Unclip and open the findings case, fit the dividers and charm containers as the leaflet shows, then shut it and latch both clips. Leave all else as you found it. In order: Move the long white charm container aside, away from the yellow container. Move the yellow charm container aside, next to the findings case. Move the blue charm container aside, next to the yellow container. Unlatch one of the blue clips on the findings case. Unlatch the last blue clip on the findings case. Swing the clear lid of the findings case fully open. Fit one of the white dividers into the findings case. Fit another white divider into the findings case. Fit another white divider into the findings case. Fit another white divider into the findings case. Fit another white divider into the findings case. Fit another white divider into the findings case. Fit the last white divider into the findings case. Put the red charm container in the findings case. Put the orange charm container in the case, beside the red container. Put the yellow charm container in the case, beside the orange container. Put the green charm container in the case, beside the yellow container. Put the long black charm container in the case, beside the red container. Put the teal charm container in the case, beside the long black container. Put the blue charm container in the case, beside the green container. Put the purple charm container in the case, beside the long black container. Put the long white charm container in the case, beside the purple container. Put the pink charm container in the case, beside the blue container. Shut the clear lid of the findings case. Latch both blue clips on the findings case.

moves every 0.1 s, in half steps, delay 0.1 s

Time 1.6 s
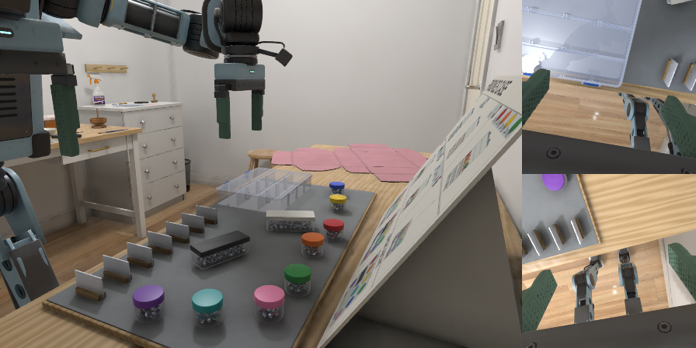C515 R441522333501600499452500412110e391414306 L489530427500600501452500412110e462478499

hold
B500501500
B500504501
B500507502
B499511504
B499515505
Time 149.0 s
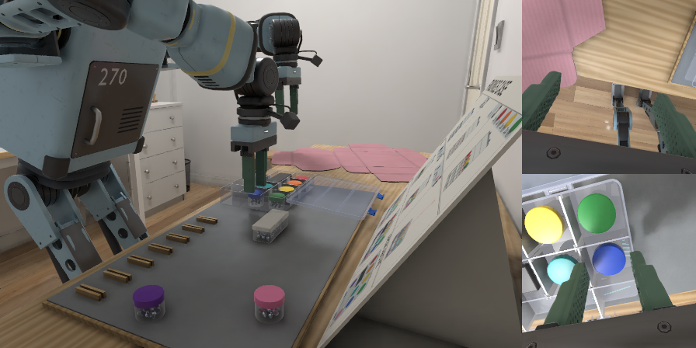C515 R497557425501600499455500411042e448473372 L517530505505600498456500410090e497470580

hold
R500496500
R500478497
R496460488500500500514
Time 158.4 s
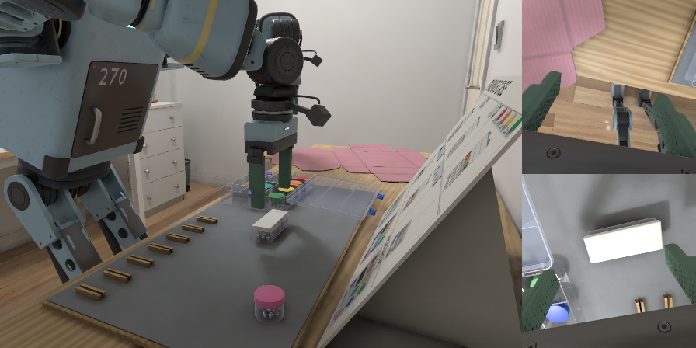C515 R505552393501600500457501410104e438472362 L517530505505600498456500410090e497470580

R499514488
R499504496
hold
R500500500
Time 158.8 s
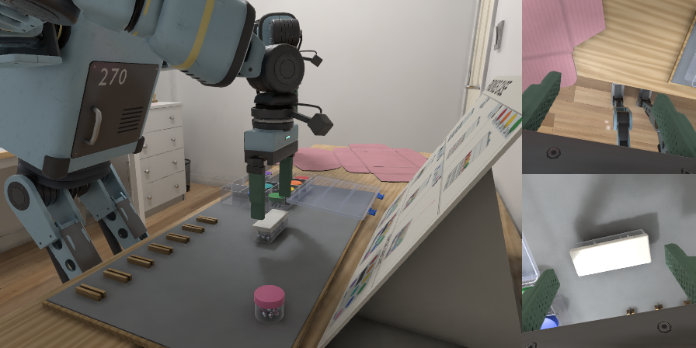C515 R505554391500600500457501410104e438473361 L517530505505600498456500410090e497470580

R501502502500500500494
R498514501
R496526498500500500490
R496530498
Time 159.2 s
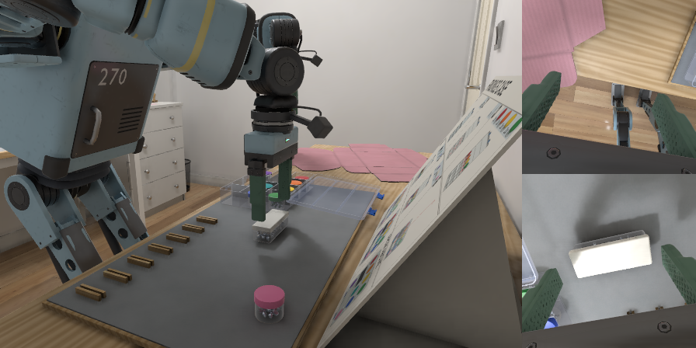C515 R504556391500600500457501410092e438474361 L517530505505600498456500410090e497470580

R499526498
R500516500
hold
hold
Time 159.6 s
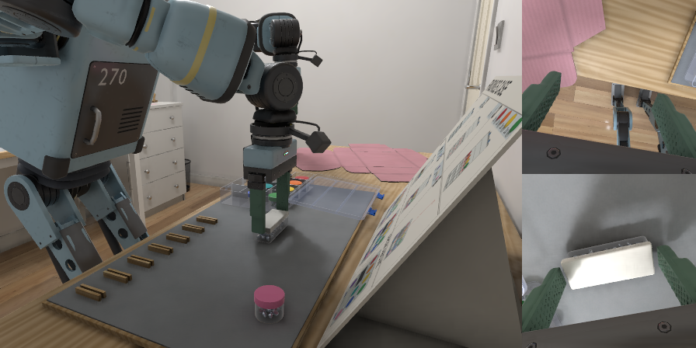C515 R504560391500600500457500410091e438476362 L517530505505600498456500410090e497470580

R500500500500500500484
hold
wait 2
R500496500
R500474500
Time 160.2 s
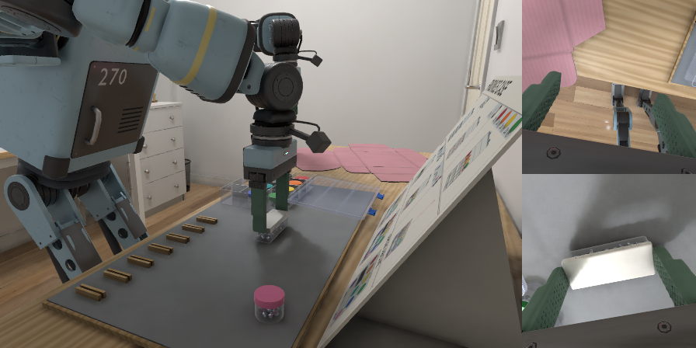C515 R504560391500600500457500410083e438476362 L517530505505600498456500410090e497470580

R499450506
R496436528
R488438555
R485460582500502500500e517468517
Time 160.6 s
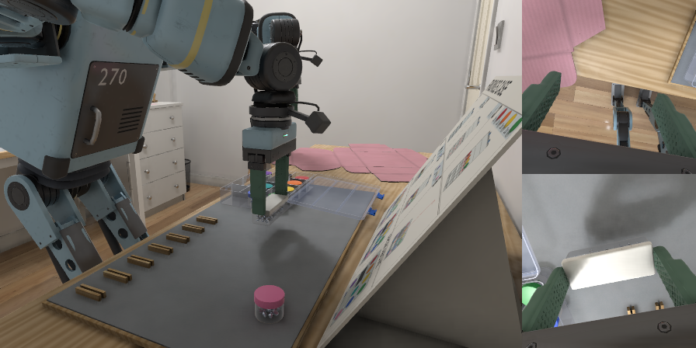C515 R504551393501600500457501410083e437472361 L517530505505600498456500410090e497470580

R482486602
R480500613498502501500
R479500614
R480500613
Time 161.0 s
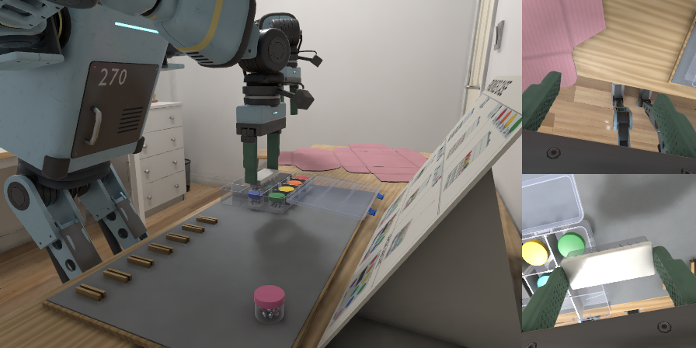C515 R500546413501600500456500410083e443468366 L517530505505600498456500410090e497470580

R481502610
R480504606e544496557
R482506594500502500500
R489514567
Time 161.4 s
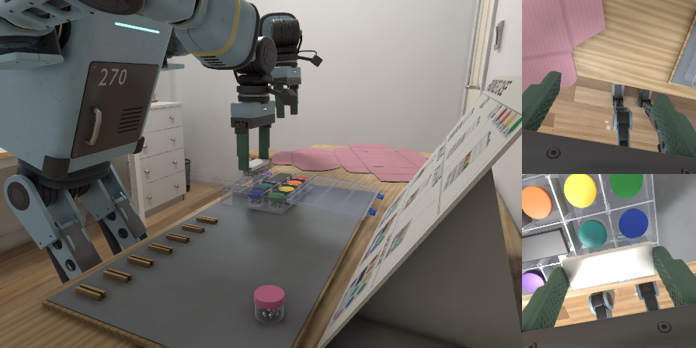C515 R496547437501600499456500410083e452468378 L517530505505600498456500410090e497470580

R494520536
R498516511
R500506503
hold
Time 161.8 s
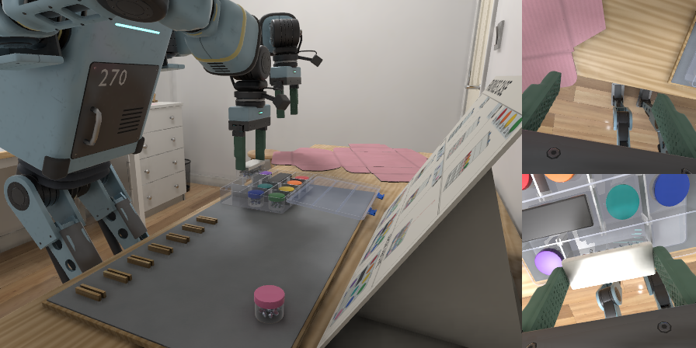C515 R494550447501600500455500411083e457469384 L517530505505600498456500410090e497470580

hold
R500516500
R502532499
R502538499
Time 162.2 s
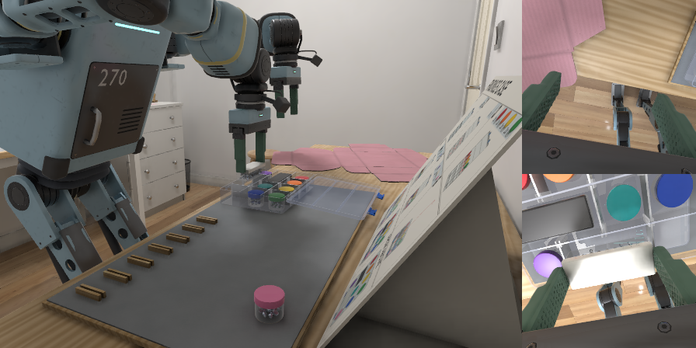C515 R494552447501600500455500411083e457470384 L517530505505600498456500410090e497470580

R503532500502500499510
R500520500500500500507
R500502500
R499478498
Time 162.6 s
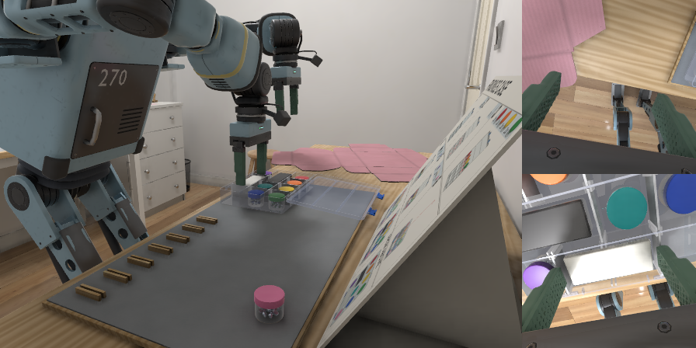C515 R494558447501600500455500411090e457474385 L517530505505600498456500410090e497470580

R500462490500500500464
R502462459
R505474425e464478447
R507488404e455484438
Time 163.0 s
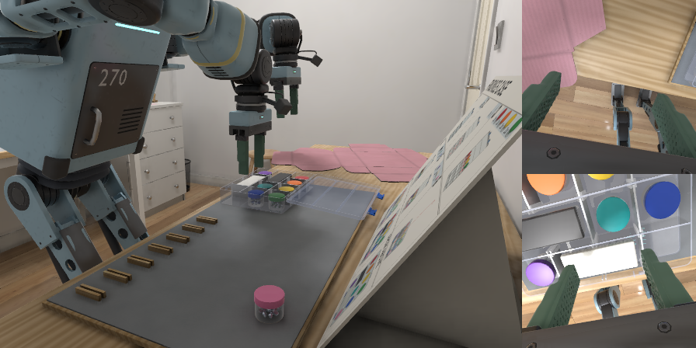C515 R495551439501600500455500411054e453470379 L517530505505600498456500410090e497470580

R507496397500502500500e454494440
R505502398e451498442
R508500398500502500500
R509500397500502500500
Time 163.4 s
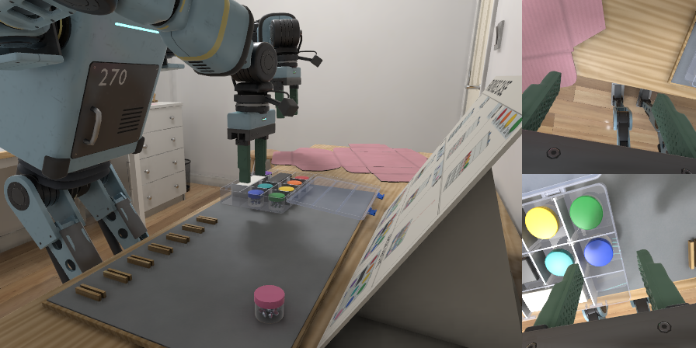C515 R496550419501600500454500411054e446469369 L517530505505600498456500410090e497470580

R507504397500502500500
R507500397500502500500
R507500397500502500500
R507500397500502500500
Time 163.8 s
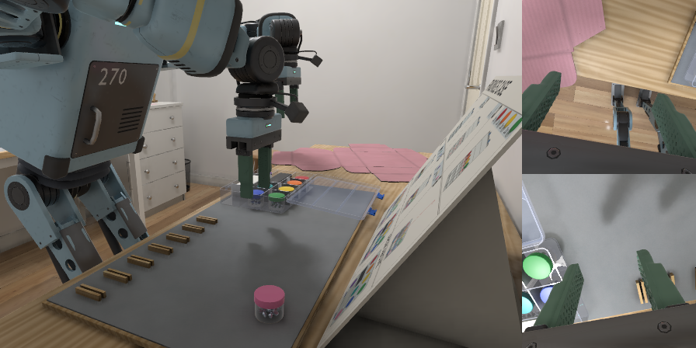C515 R498550397501600500453500412054e436470360 L517530505505600498456500410090e497470580

R507502397500502500500e469502478
R507502397500502500500e475500483
R508500398
R509498397500502500500
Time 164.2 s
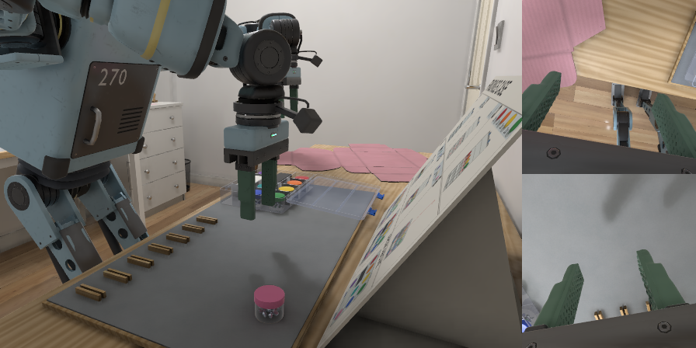C515 R499550375500600501452501412054e429471355 L517530505505600498456500410090e497470580

R507500397
R507500397497502500500
R508502398497502500500
R507504404
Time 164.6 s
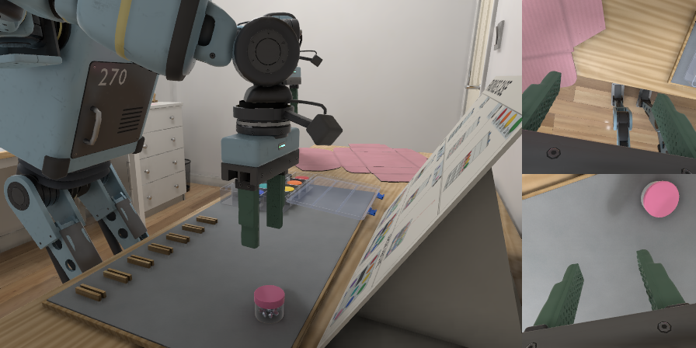C515 R501550352500600500451500413054e426473353 L517530505505600498456500410090e497470580

R508508415500502500500
R505516442
R503520470
R502514489
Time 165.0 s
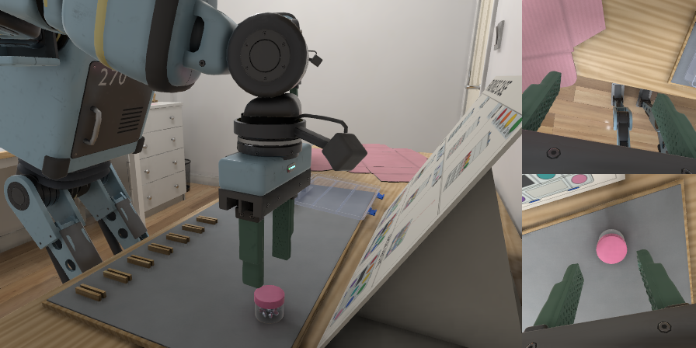C515 R502553337500600501450501414054e430478355 L517530505505600498456500410090e497470580

hold
hold
hold
R500512500499500498494
R500524503500500500487
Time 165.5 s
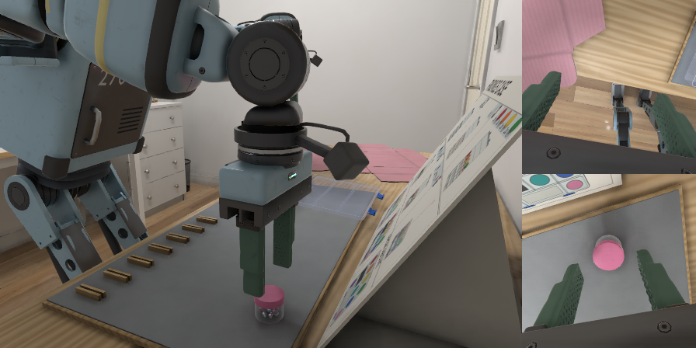C515 R502554336500600501450501414054e430479355 L517530505505600498456500410090e497470580

R500528503
R501522502
R500514500
hold
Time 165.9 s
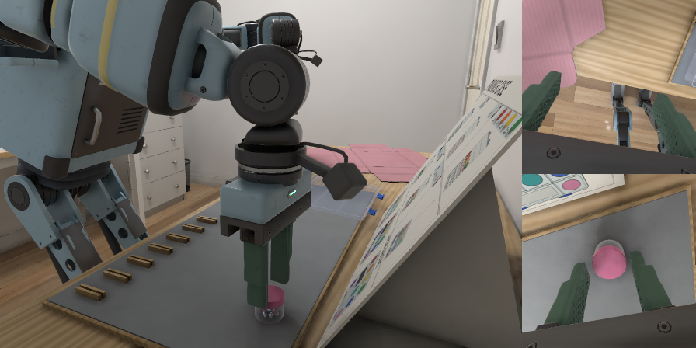C515 R502559337500600501450501414041e431481356 L517530505505600498456500410090e497470580

hold
R500500500499500498484
hold
hold
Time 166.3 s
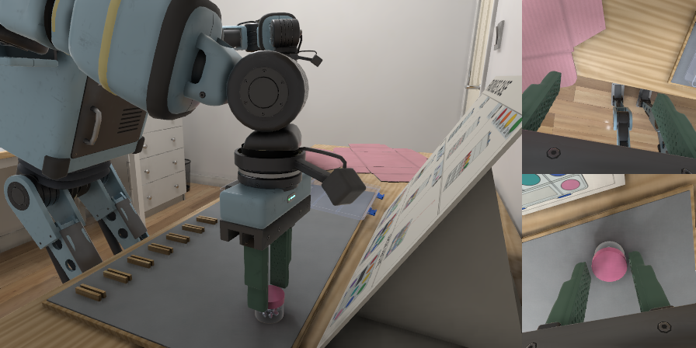C515 R502560337500600500450501414033e430482356 L517530505505600498456500410090e497470580

hold
R500496500
R500478500500500500491
R500458503e495470494
R495440521
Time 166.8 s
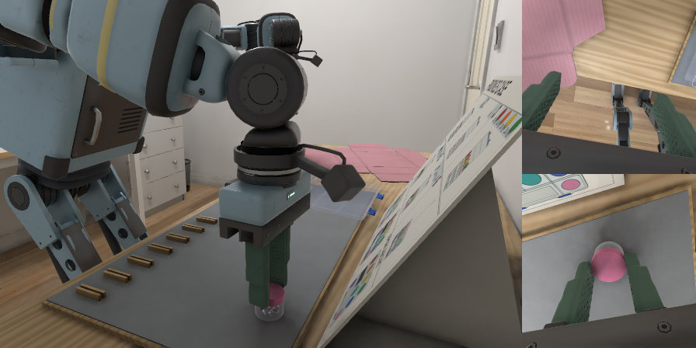C515 R502558337501600500450501414032e430481356 L517530505505600498456500410090e497470580

R491436546501500502500
R486456572501498502500
R484484593
R482500602
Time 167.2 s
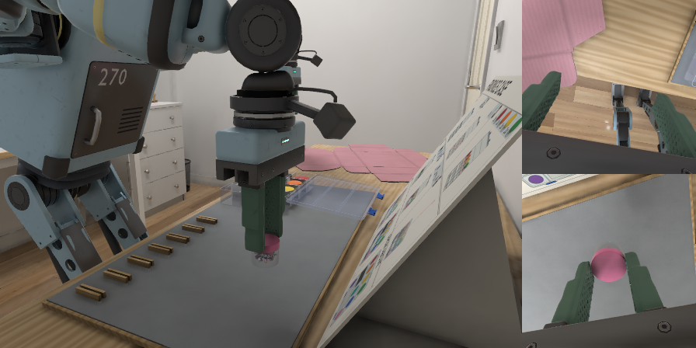C515 R500546348500600500450500413032e424471352 L517530505505600498456500410090e497470580

R483502603500498500500
R482502604
R482500604501498502500e506486505
R483500603501498502500e518484512
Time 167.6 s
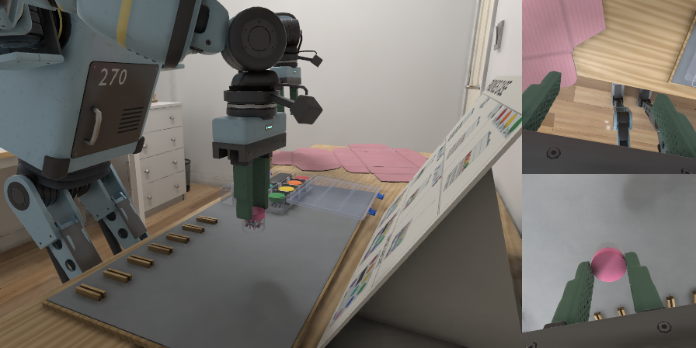C515 R496546367501600499451500413032e423470352 L517530505505600498456500410090e497470580

R483500603
R483502603500496500500
R482500602
R482500602
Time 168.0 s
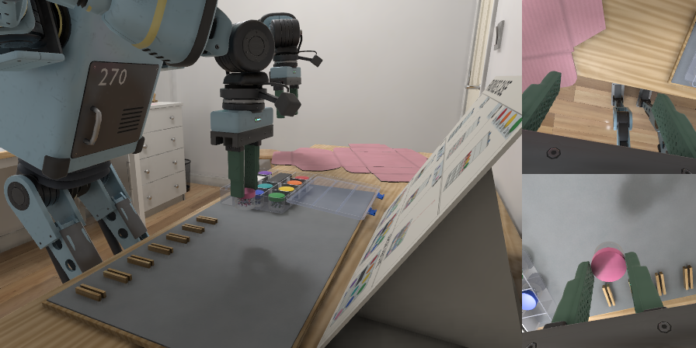C515 R492546392501600499453500412032e429468356 L517530505505600498456500410090e497470580

R483500603503498500500e541494530
R482500604e545492534
R483500599500498500500e544492537
R484502593
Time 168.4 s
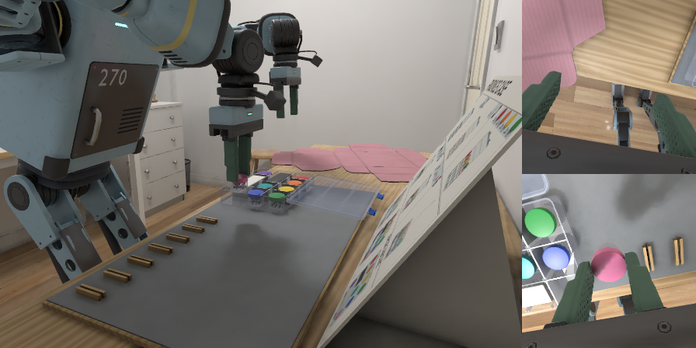C515 R489547412501600500454500411032e436467361 L517530505505600498456500410090e497470580

R485508585500498500500
R489518557
R497520530
R498514511
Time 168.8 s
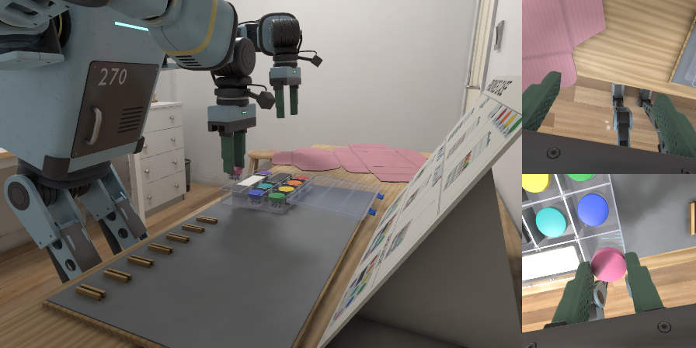C515 R486548429501600499455500411032e445467369 L517530505505600498456500410090e497470580

hold
hold
R502514496500498500500
R504530495
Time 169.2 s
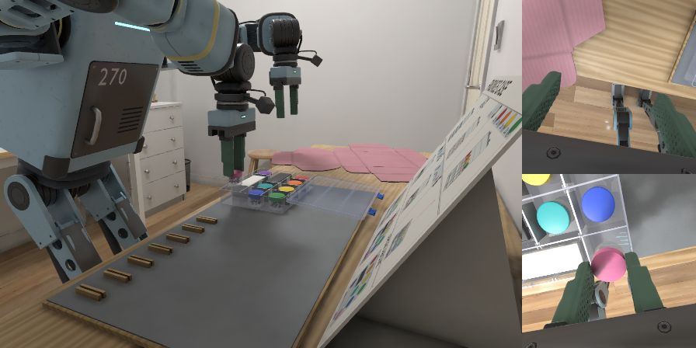C515 R486550431501600500455500411032e446469370 L517530505505600498456500410090e497470580

R503536498
R502530499
R502518499
R500506500500500500510
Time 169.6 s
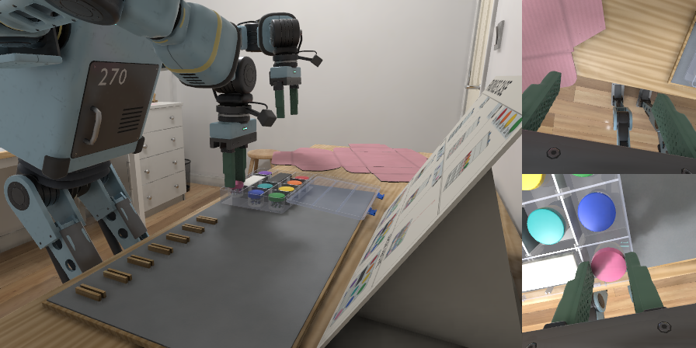C515 R487556430501600500456500410032e447472370 L517530505505600498456500410090e497470580

R500500500500500500508
hold
hold
R500496500
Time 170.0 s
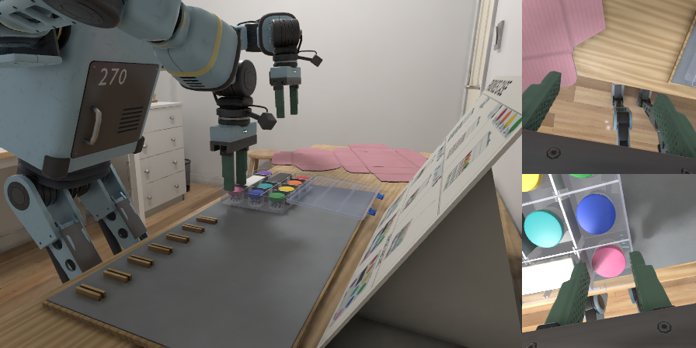C515 R487557430501600500456500410040e447473370 L517530505505600498456500410090e497470580

R500480500502504499500
R500466500504512499540
R503472498510530500540
R505486496517550503540e478498476
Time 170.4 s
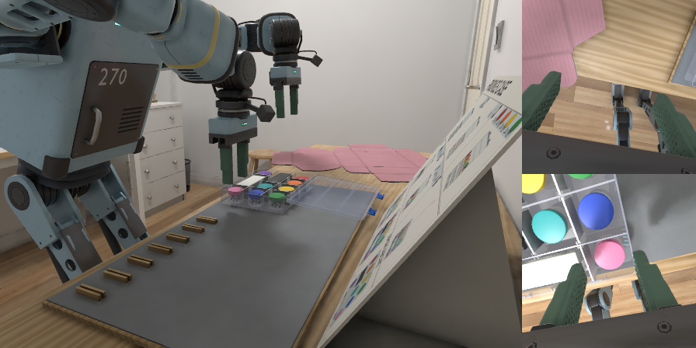C515 R487553430501600502450503414054e445471369 L517530505505600498456500410090e497470580

R506496495521558502540
R508500494523560501535
R506504495521560502500
R508504494522560504500
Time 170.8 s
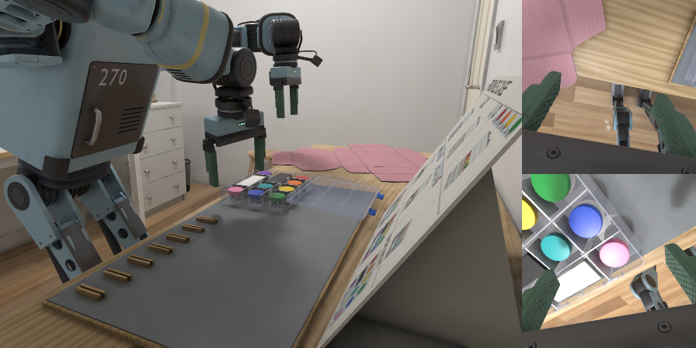C515 R488552429504598517419513443110e440472363 L517530505505600498456500410090e497470580

R513502493524560505500
R515500494523560508500e473512480 L498502497
R518498494523558511500e478508484 L487506482499500498500
R520496493525556511500e479510485 L476514463498500497500
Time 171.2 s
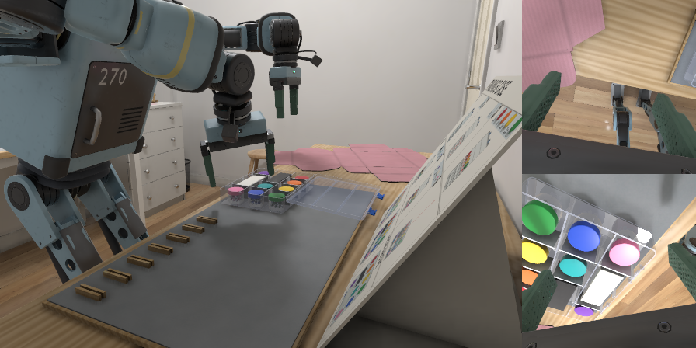C515 R491552427511594532401514492110e433476358 L516530503505600497456500410090e497470579

R521496492528556514500 L459524440495500494500
R527490490526556516500 L447526423496500491500e523506439
R530490491527554517500 L441530415496500491500e524508424
R531488492528552519500 L441530415496500491500e521512420
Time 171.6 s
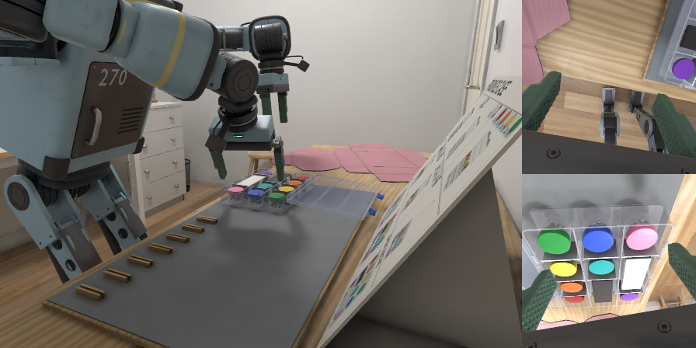C515 R496551426515589543405502530110e430479356 L507535491510599495456500410090e500471572

R535486490530552521500 L441532415495500489500e517518414
R535486487531550522500 L442534416492502486500e513522412
R535486484530548525500 L447536423489502478500e507524418
R536488481532548527500 L452538431484500472500e501528420
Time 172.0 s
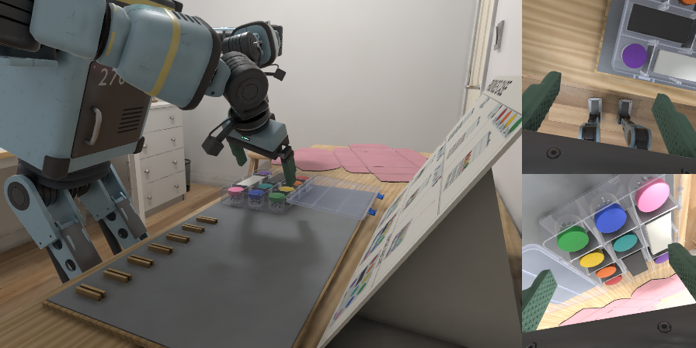C515 R504548423521579557427473563110e428483354 L493543471522597490456500410090e504476548

R541484478532546527500 L459534440483500466500
R540486474531542529500 L466534450483500466500
R542484472532540531500 L471530457483500466500
R542486472534540530500 L475528462484500467500
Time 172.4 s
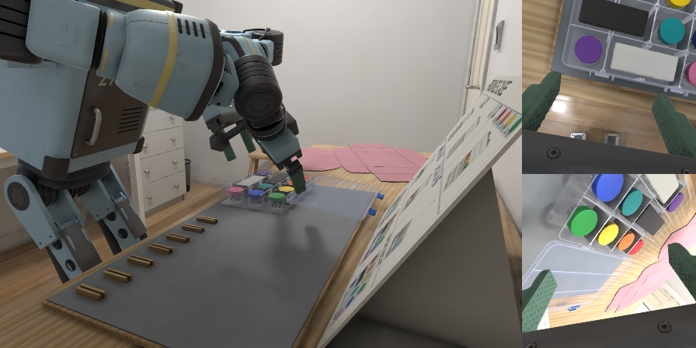C515 R511544418524571567455448572110e428485355 L487550460542588480456500410090e503481536

R542486470534540530500 L477524468485502469500
R543486467533538533500 L480520472485502472500
R544488466532536531500 L485516479488500479500e485522459
R543494464532538531500 L491510487492500486500
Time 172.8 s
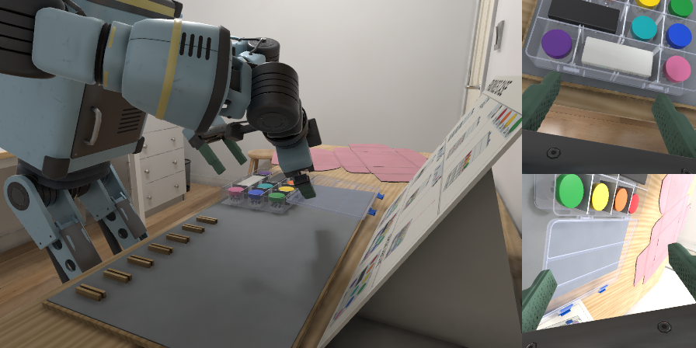C515 R522541410530557576495421561110e431490358 L482555453561573470456500410090e499490522

R540510466528536529500 L495504494497500492500
R535526470523532525500
R523534484515520514500
R510532493
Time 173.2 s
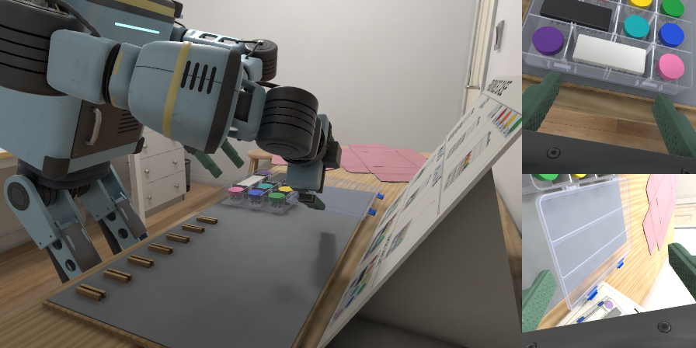C515 R529545404538550578521413545110e434495361 L481556453563571469456500410090e499491520

R502520499500502500500
hold
R500500500
hold
L504500499500500500466
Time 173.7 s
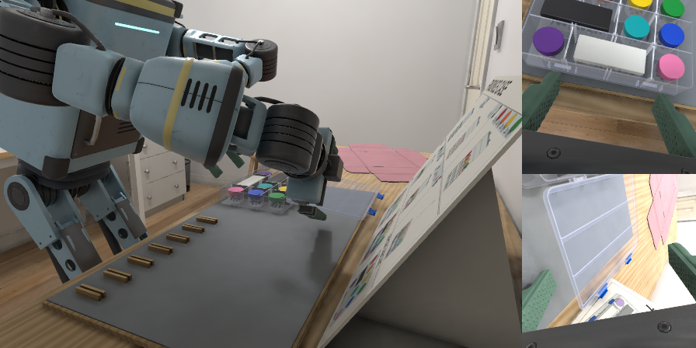C515 R529548404538550578522413544110e434497362 L481555453563571469456500410090e499491520

L515498494
L531496488
L546496479500498500500
R501502502 L557498473502498499500e504482505
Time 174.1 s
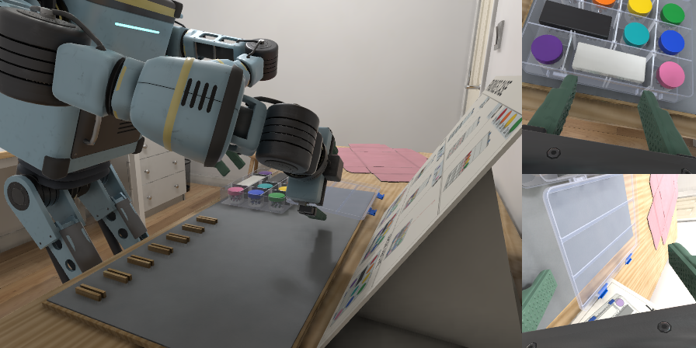C515 R529548404538550578522413545110e434497362 L484555451563571469456500410056e499490521

R507508513 L545506480e501488502
R513514525 L526516488e500502500
R514512529 L512524496e498514501
R512502526499500498491 L506520498e497512500
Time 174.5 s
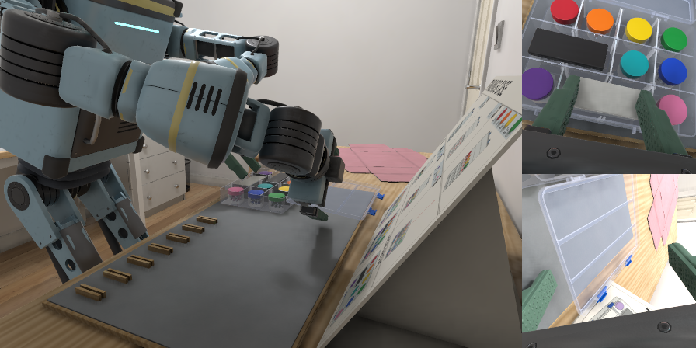C515 R530549407538550578522413545110e436498364 L493557447564571470457501410056e499489522

R505486516497496492500 L502510499e499506498
R494482509492490486485 L497510502e500504500
R490478503489486478500
R490478503488484474487
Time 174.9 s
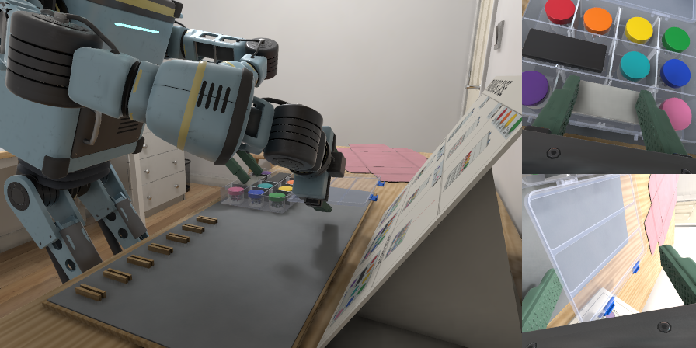C515 R531548411538550578516414548092e436497364 L494558447564570469456500410056e499490522

R486486501488482474500
R484488502487482472487
R484488499487482472500
R484490499486482473488
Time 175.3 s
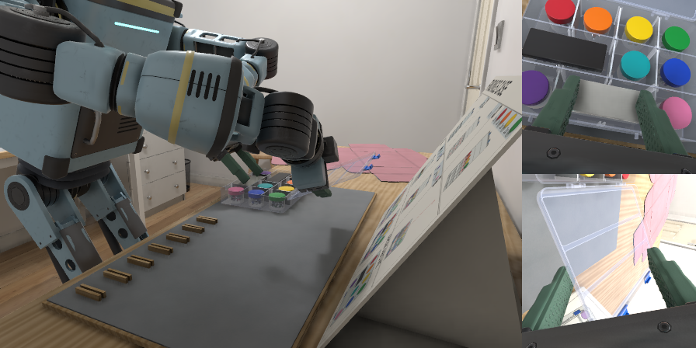C515 R528544411539549578492418556067e433496361 L494558447564570469456500410056e499490522

R484492499486482473500
R486492501487482472474
R484494499487482472500
R484496499487482472500
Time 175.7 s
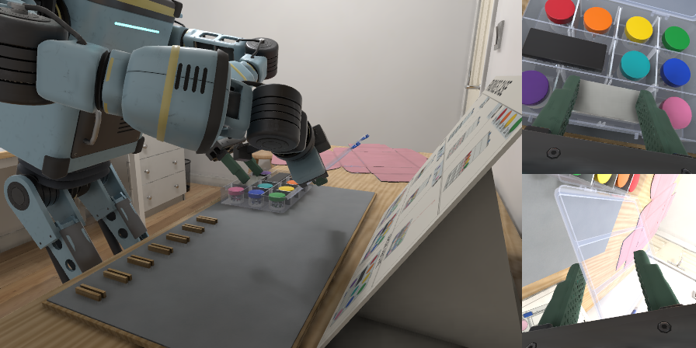C515 R525542411538550578468428562041e429497358 L494558447564570469456500410056e499490522

R486494498487482472500e486496491
R486496498486482473500
R484496499486482473500
R482496503487482472500 L498506501
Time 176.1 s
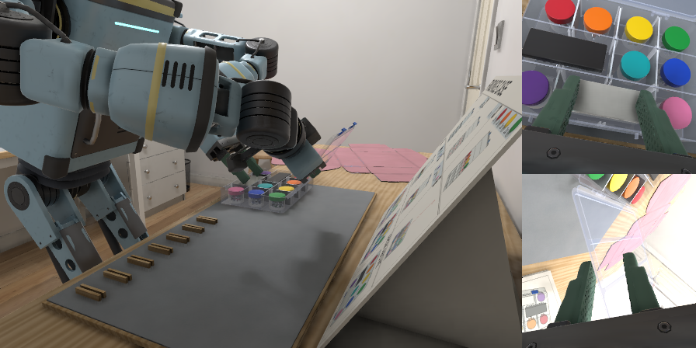C515 R521541411538550578444446562029e425496356 L494558447564570469456500410056e499490522

R482494506487482472497 L497486502
R481492511487482472496 L494464505501500502534
R479492515487482472500 L486440508e507464503
R479496515487484472500 L478434511e506460501
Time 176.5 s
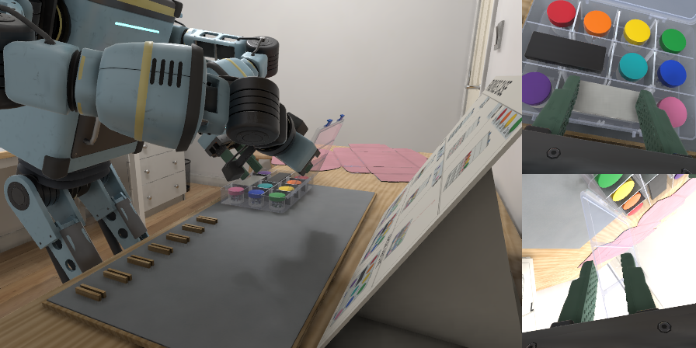C515 R517540412538549578428463559025e422497354 L494555447564571469456501410060e500488522

R477498516486482473500 L477444509e503470500
R476498515486482473500 L485462506e502480499
R476502515487482472500 L492482503
R473506514488482474503
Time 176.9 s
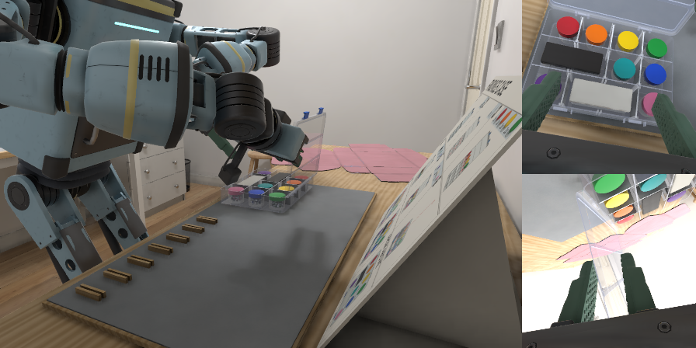C515 R513539415539550578416485552025e418497352 L490543449564571469456500410090e501481523

R473506514488482474500 L500498500
R475512513487484472518
R478520511486484473500
R480524507486482473513
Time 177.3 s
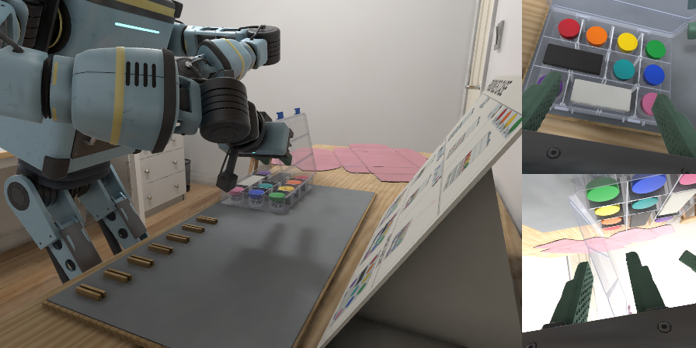C515 R507541418539549578409507540041e413500351 L489542449564571470456501410090e501481523

R484528505488484477500
R488528504492488481508
R494530502495492489500
R496530498498496494506
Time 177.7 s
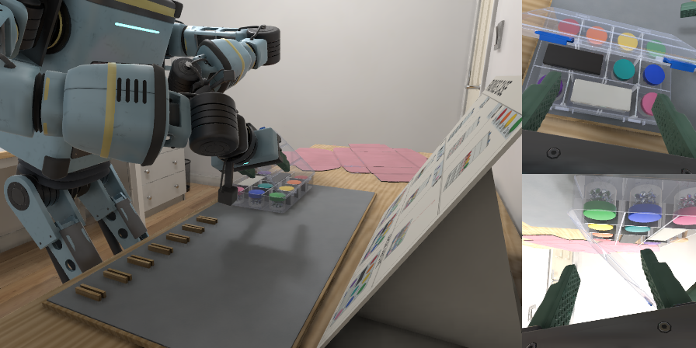C515 R503547419539550578408528528063e411504352 L489542449564571470456501410090e501481523

R493516480e490500497
R489498461499500498500
R487490455
R487492465 L497504500
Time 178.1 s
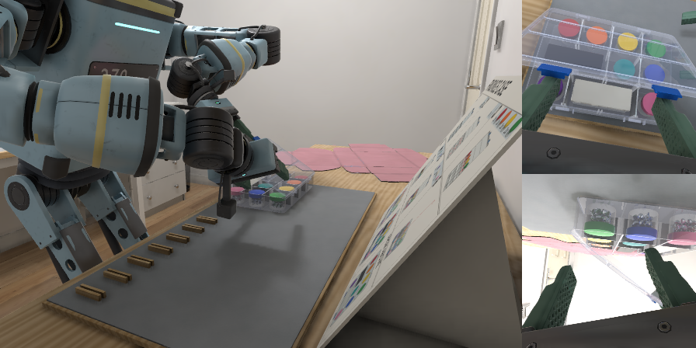C515 R502549415539549578408530527069e409504351 L489542449564571469456501410090e501481523

R488490484500504507500 L491520504
R489488498499508513500 L484540509
R483484507497512520500 L481556511
R478480511494514526500 L483562510e490538490
